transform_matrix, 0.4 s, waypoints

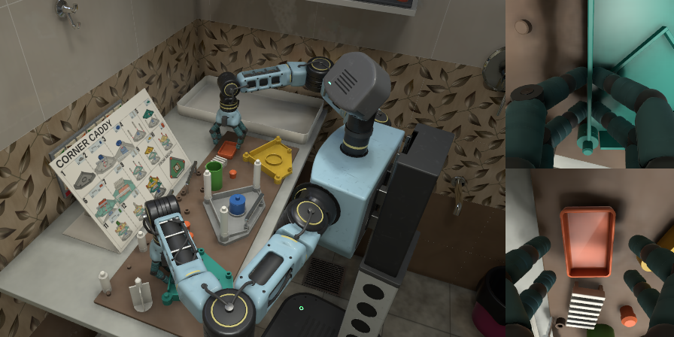R 534 -167 62, 0 0 -100, -97 -25 0, 67, tips 19 -42 131, 19 42 131, -19 42 131, -19 -42 131. L 350 372 32, 0 0 -100, -85 -53 0, 0, tips 19 7 131, 19 -7 131, -19 -7 131, -19 7 130. Base. Camera -134 835 904, 38 -68 -63, -85 -52 4
right matrix: 0.246 -0.969 -0.003 0.534 -0.969 -0.246 0.000 -0.167 -0.001 0.003 -1.000 0.062; gripper: 0.067; thumb: 0.019 -0.042 0.131; index: 0.019 0.042 0.131; middle: -0.019 0.042 0.131; ring: -0.019 -0.042 0.131
left matrix: 0.535 -0.845 0.000 0.350 -0.845 -0.535 0.001 0.372 -0.001 -0.001 -1.000 0.032; gripper: 0.000; thumb: 0.019 0.007 0.131; index: 0.019 -0.007 0.131; middle: -0.019 -0.007 0.131; ring: -0.019 0.007 0.130
base: 0.000 0.000 0.000

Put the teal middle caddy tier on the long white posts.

right matrix: 0.246 -0.969 -0.003 0.534 -0.969 -0.246 0.000 -0.167 -0.001 0.002 -1.000 0.063; gripper: 0.068
left matrix: 0.529 -0.849 -0.004 0.350 -0.849 -0.529 -0.004 0.372 0.002 0.005 -1.000 0.048; thumb: 0.019 -0.015 0.117; index: 0.019 0.026 0.107; middle: -0.019 0.026 0.107; ring: -0.019 -0.024 0.108
